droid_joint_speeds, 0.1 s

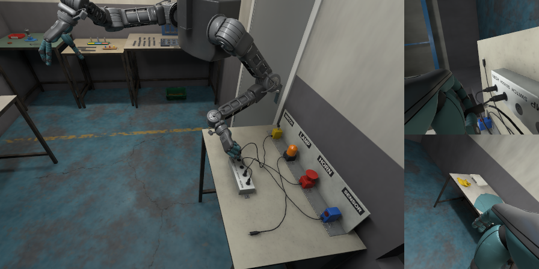R joints 83 18 -62 81 -132 92 -128, 654 -48 1366, 0 0 -100, 100 0 0, 96, tips 15 -12 123, 21 106 124, 4 106 125, -13 107 122. L joints -48 20 3 121 -51 -90 39, 137 516 987, -55 67 -49, -75 -65 -5, 0, tips 18 -35 106, 18 -57 108, 7 -45 63, -10 -42 56. Torso joints 576. Base. Camera 724 917 1693, -48 -58 -66, -79 61 4

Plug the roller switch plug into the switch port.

[0.01, 0.00, 0.01, 0.00, 0.01, 0.01, 0.00, 0.00, 0.000, 0.000, 0.000, 0.000, 0.000, 0.000, 0.000, 0.000, 0.000, 0.000, 0.000, 0.000, 0.10, 0.14, -0.13, -0.57, -0.13, -0.03, 0.15, 1.00, 0.000, 0.000, 0.000, 0.000, 0.000, 0.000, 0.000, 0.000, 0.000, 0.000, 0.000, 0.000, -0.010, 0.000, 0.000, 0.00]
